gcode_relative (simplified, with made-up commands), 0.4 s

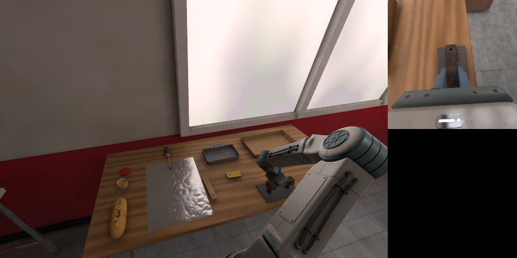R 388 -452 72, -4 -58 -81, -100 3 3, 27. Base. Camera 8 125 769, 78 -24 -57, -29 -96 0

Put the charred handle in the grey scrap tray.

G91 G1 X-0.3 Y-26.2 Z3.0 A0.0 B0.4 C-0.1 S17.4
